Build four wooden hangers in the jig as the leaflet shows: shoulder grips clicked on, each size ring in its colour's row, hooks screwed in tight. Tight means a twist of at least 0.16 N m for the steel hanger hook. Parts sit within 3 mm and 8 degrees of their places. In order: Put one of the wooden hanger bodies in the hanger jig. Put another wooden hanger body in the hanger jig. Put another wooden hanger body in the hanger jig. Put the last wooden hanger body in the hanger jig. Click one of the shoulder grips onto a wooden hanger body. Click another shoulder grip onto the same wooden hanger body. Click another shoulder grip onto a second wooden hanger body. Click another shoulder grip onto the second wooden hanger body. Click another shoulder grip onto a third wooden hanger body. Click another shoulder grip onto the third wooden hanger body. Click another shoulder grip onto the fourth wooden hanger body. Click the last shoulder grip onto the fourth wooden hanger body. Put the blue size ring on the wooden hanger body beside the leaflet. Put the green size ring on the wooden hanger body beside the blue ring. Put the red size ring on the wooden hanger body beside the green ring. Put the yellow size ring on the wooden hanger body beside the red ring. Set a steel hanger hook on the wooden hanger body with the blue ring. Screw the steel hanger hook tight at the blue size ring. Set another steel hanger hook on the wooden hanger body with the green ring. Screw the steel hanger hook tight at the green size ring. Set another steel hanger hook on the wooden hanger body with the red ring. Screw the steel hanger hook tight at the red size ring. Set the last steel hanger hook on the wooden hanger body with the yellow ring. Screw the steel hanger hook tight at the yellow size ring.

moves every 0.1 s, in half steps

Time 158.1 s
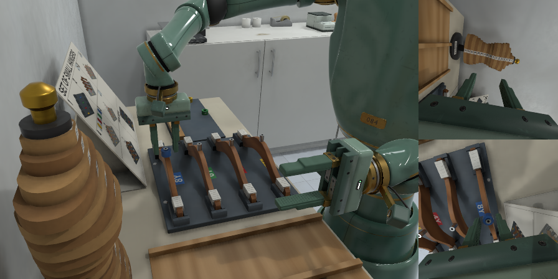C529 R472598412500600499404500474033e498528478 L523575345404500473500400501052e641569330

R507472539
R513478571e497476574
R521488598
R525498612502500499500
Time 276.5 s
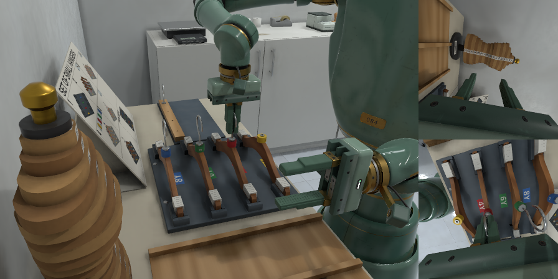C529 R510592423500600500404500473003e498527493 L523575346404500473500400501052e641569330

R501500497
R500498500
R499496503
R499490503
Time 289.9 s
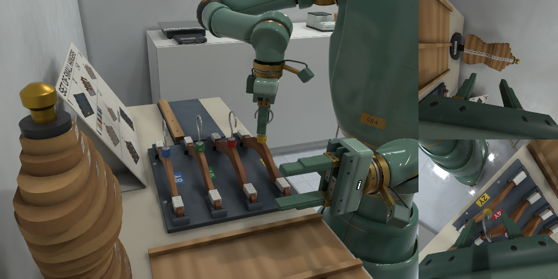C529 R530591428500600499484499401056e500536494 L523575345404500473500400501052e641569330

R501500502501390502500
R502500499501390502500e506520499
R502498499500390500500
R500500500500390500500
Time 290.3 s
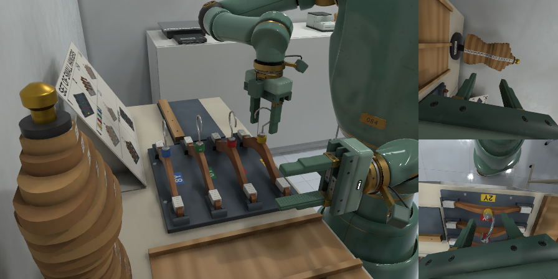C529 R530591427500600500563500422056e502540494 L523575345404500473500400501052e641569330

R498500501500390500500
R500498500501392502500
R503500501501392502500
R500500500500392500500e511522504
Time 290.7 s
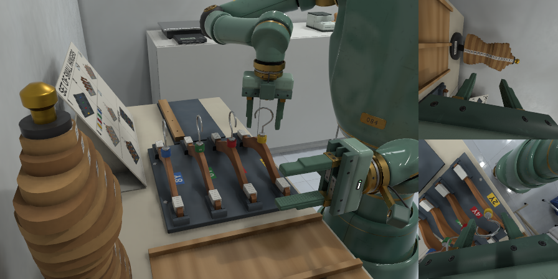C529 R530591428499600500600501495056e503542494 L523575345404500473500400501052e641569330

R500500500500390500460
R501500502500390500460
R503500501500398500460
R500498500500438500476
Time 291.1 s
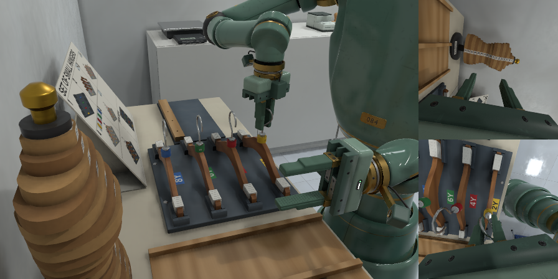C529 R530591428500600499571501570014e505546495 L523575345404500473500400501052e641569330

R500498500500480500500
hold
hold
hold
hold
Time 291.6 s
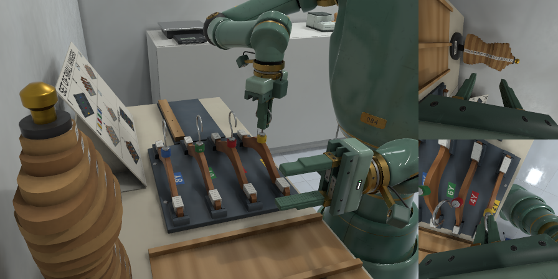C529 R530591428500600500565500576003e505547495 L523575345404500473500400501052e641569330

R500500500498550501500
R500500500498598501500
R500500500500612500500e493488499
R500500500500614500500
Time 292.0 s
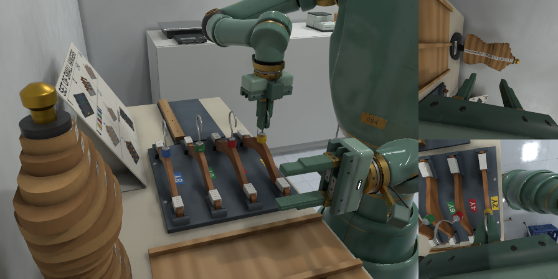C529 R530591428500600500596500528003e504544495 L523575345404500473500400501052e641569330

R500500500498616501500
R500500500498614501500
R500500500500614500500
R500500500500614500500
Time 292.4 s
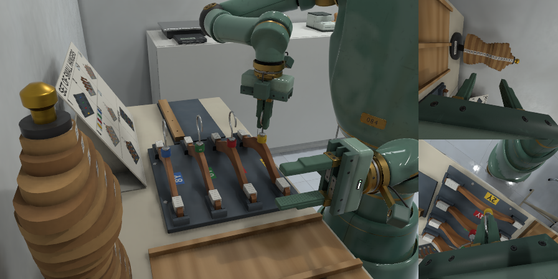C529 R530591428500600500583500444003e502540494 L523575345404500473500400501052e641569330

R502500499498616501500e497490497
R502500499500616500500
R502500499499614498500
R500500500497614499500
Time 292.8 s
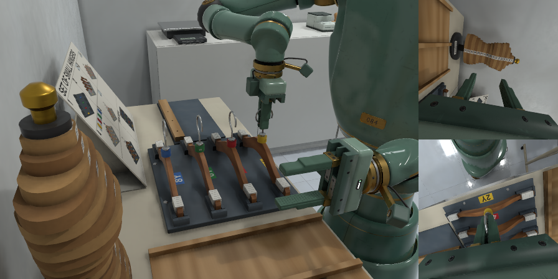C529 R530591428499600500519500402003e501537494 L523575345404500473500400501052e641569330

R502500499500614500500
R501500497500616500500
R501500497497614499500e499494498
R501500497497616499500
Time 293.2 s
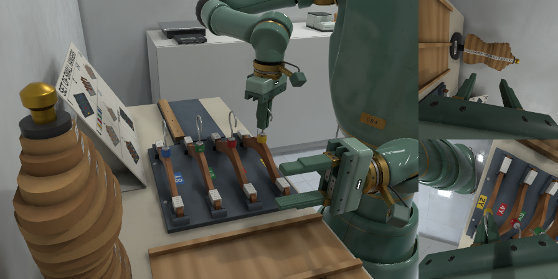C529 R530591428499600500436500423003e500534493 L523575346404500473500400501052e641569330

R501500497498614501500
R501500497498614501500
R501500497497616499500
R501500497497616499500
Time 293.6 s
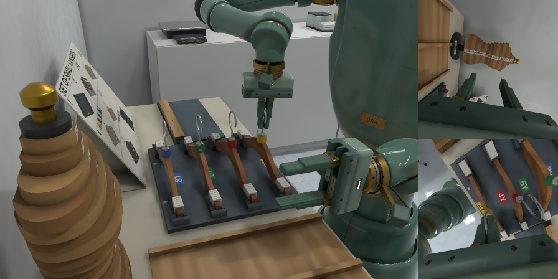C529 R530591428500600500401500512003e499531493 L523575345404500473500400501052e641569330

R501500497498614501500
R501500497498614501500
R499500498498614501500
R499500498498614501500e499496498
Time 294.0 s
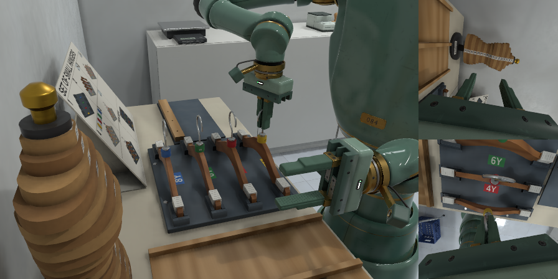C529 R530592428500600500446500584003e498528492 L523575345404500473500400501052e641569330

R499500498498614501500
R499500498498608501500
R499500498498566501500
R499500498498522501500
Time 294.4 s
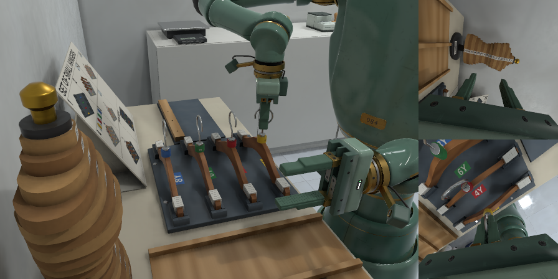C529 R530592428500600500513500599003e498526492 L523575345404500473500400501052e641569330

hold
hold
R500500500501494502540
R500500500501484502540
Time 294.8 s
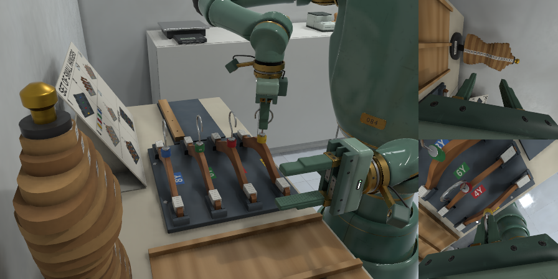C529 R530592428500600500516500599003e498526491 L523575345404500473500400501052e641569330

R500500500498464501540
R500500500498442501540
R499500498501418502540
R500500500501400502529
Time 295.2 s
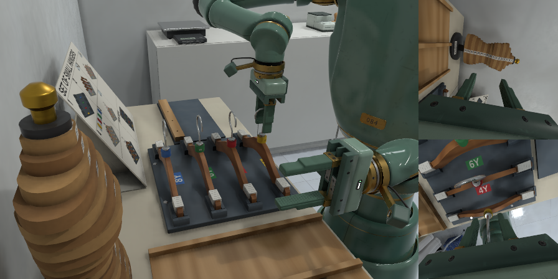C529 R530592428500600500473500596043e498527492 L523575345404500473500400501052e641569330

R500500500500392500500
R501500502500392500500
R501498502500392500500e504516505
R500498500500392500500
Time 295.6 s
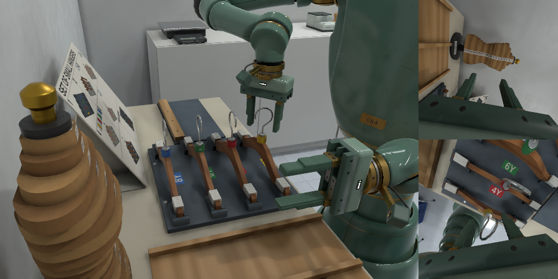C529 R530592428500600500410500544056e499530493 L523575345404500473500400501052e641569330

R500500500501390502500
R500500500501392502500
R502500499500392500500
R502500499500392500500
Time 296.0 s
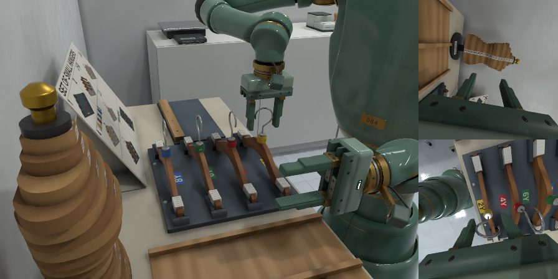C529 R530592428500600500407500463056e499533493 L523575345404500473500400501052e641569330

R500500500501390502500
R501500502501392502500
R501500502500392500500e507520506
R500498500500392500500
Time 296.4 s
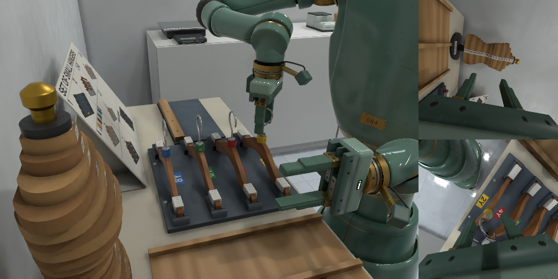C529 R530592428500600500466500406056e500536494 L523575345404500473500400501052e641569330

R500498500500392500500
R500500500500390500500
R500500500501392502500
R502500499499390503500
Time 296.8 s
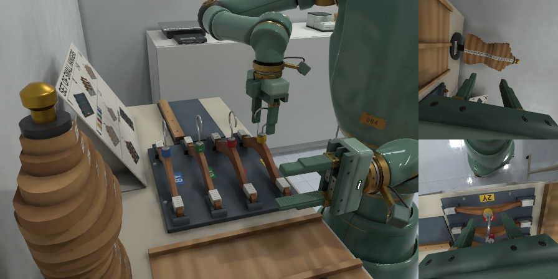C529 R530592428500600500538500407056e501538494 L523575345404500473500400501052e641569330

R501500502500390500500
R501498502500392500500e509520505
R500498500500392500500
R500500500500392500500
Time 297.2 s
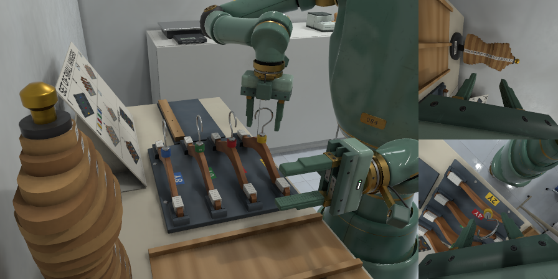C529 R530591428500600500597500477056e503542494 L523575345404500473500400501052e641569330

R500500500500392500500
R500500500501392502460
R503500501501390502460
R502500499500398500460
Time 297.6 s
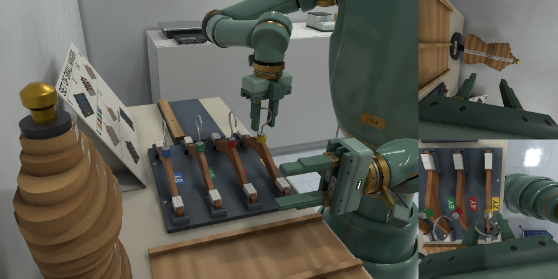C529 R530592428499600500588501548037e504545495 L523575345404500473500400501052e641569330

R500500500500438500490e508516503
R500500500500478500494
R501500502500498500489
hold
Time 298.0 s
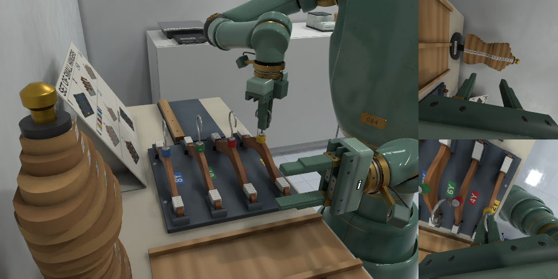C529 R530592428500600500563500577003e505547495 L523575345404500473500400501052e641569330

hold
hold
R498500501498550501500
R498500501498598501500
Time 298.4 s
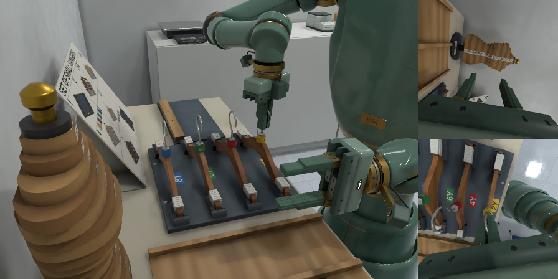C529 R530592428500600500581500558003e504546495 L523575345404500473500400501052e641569330

R500500500498614501500
R500500500498616501500
R500500500498616501500
R500500500498616501500e496490500
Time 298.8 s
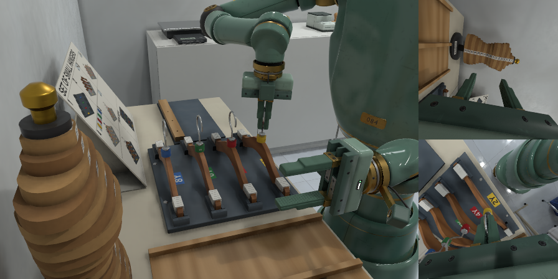C529 R530592428499600500597501475003e502542494 L523575345404500473500400501052e641569330

R503500501498616501500
R503500501497616499500
R502500499499616498500
R502500499499616498500
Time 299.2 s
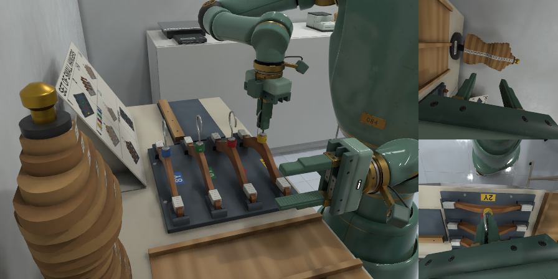C529 R530592428499600500541500409003e501539494 L523575345404500473500400501052e641569330

R502500499499616498500
R502500499499616498500
R502500499499614498500e497494499
R503500497499616498500
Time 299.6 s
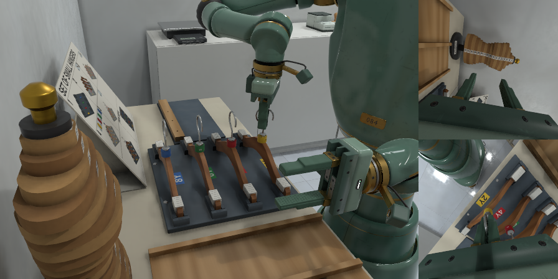C529 R529592428499600500455499411003e500536494 L523575346404500473500400501052e641569330

R503500497499616498500
R503502497499614498500
R502502495497616499500
R502502495498614501500
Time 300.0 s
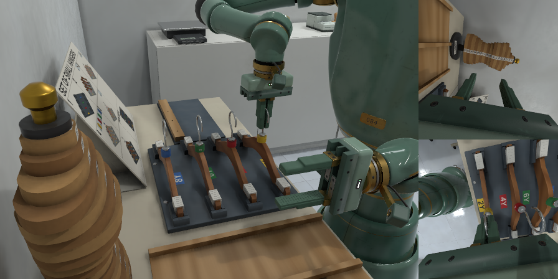C529 R530592428499600500402499478003e499532493 L523575346404500473500400501052e641569330

R502500495498614501500
R499502494498616501500
R499502494498614501500e499496498
R499502494498614501500
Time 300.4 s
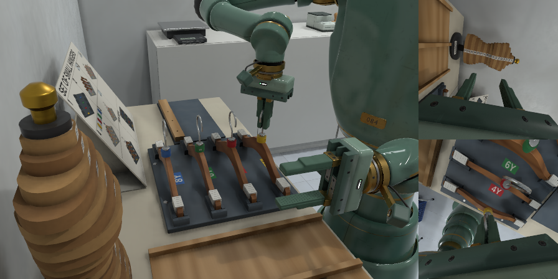C529 R530592428500600500415500553003e499530493 L523575346404500473500400501052e641569330

R497502495498614501500
R497502495498616501500
R498500496499616503500
R497500497499606503500
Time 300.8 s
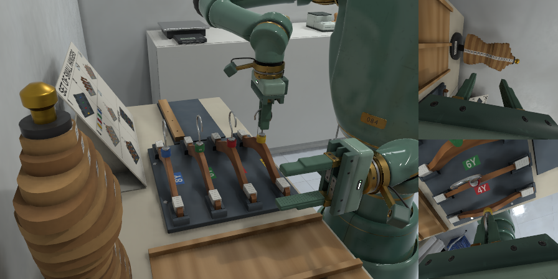C529 R530592428501600500497500600003e498527492 L523575345404500473500400501052e641569330

R497500499499564503500
R497500499499522503500
hold
hold
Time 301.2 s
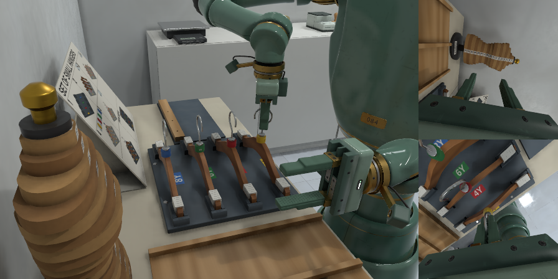C529 R530592428501600500517500599003e498526491 L523575345404500473500400501052e641569330

R498500501499492503540
R498500501499484503540
R498500501499464503540
R500500500499442503512
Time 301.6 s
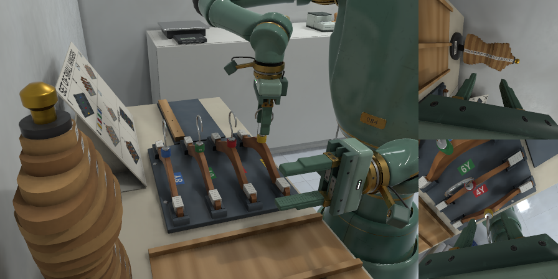C529 R530592428500600500502500600055e498526492 L523575345404500473500400501052e641569330

R500500500500418500500
R500500500500400500500e503516503
R500500500500392500500
R501498502501392502500
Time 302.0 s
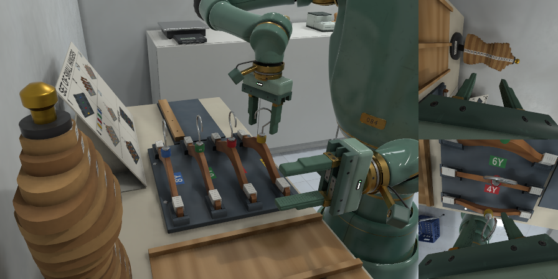C529 R529592428500600499428500570055e498529493 L523575345404500473500400501052e641569330

R502498499501392502500
R502500499500390500500
R500500500500390500500
R501500502501390502500
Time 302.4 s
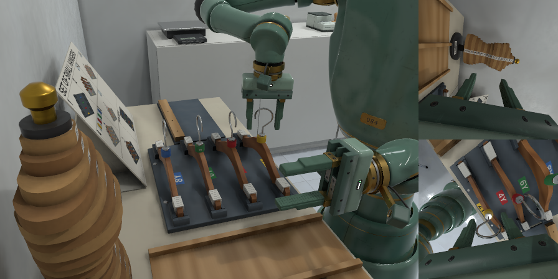C529 R530592428500600499400500493055e499531493 L523575345404500473500400501052e641569330

R500498500501390502500e505518502
R500500500500390500500
R500500500500390500500
R500500500501390502500
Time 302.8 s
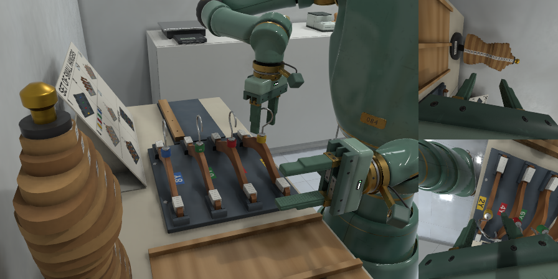C529 R530592428500600499431499428055e500535494 L523575345404500473500400501052e641569330

R501500502501390502500
R502498499500392500500
R500498500500392500500
R501500502501390502500
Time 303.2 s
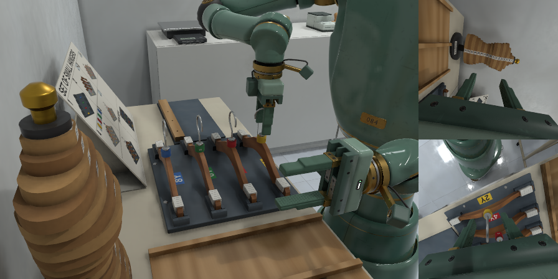C529 R530592428500600500518500402055e501537494 L523575345404500473500400501052e641569330

R501500502501390502500e506520504
R500500500500392500500
R500500500500392500500
R500500500500390500500
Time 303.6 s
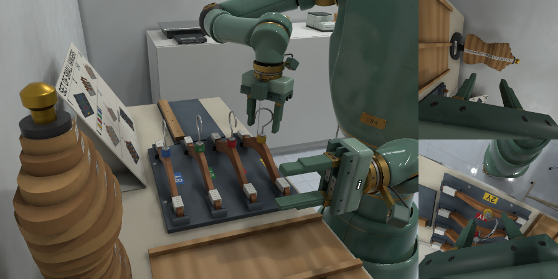C529 R530592428500600500585500448055e502540494 L523575345404500473500400501052e641569330

R500498500500392500500
R502498499500392500500
R503500501500392500500
R501500502500392500460e510522502
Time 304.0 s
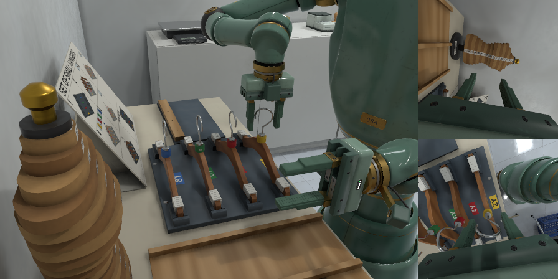C529 R530592428500600500596500529055e503543494 L523575345404500473500400501052e641569330

R500500500498392501460
R500500500498400501460
R500500500501436502484
hold
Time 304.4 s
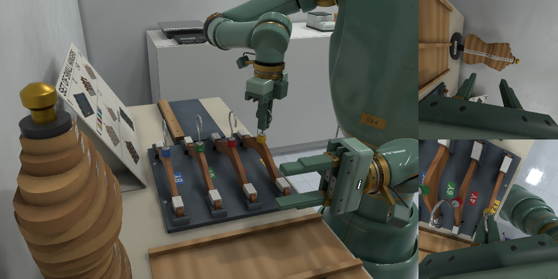C529 R530592428500600499564500577003e505547495 L523575345404500473500400501052e641569330

hold
hold
hold
hold
R498500501499546503500
